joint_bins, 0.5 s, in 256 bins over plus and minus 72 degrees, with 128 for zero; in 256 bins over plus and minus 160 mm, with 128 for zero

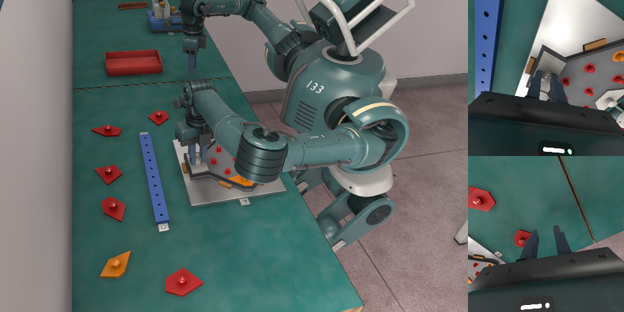R joints 137 87 -121 122 -79 103 -125, 328 -383 108, -1 0 -100, -34 -94 0, 30. L joints 103 16 -100 103 -79 82 7, 393 3 43, 0 0 -100, -98 -21 0, 18. Torso joints 254. Base. Camera 588 813 762, -26 -72 -64, -96 28 8

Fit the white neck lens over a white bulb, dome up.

128 128 128 128 128 128 128 70 127 128 127 128 127 127 128 77 128 128 128 128
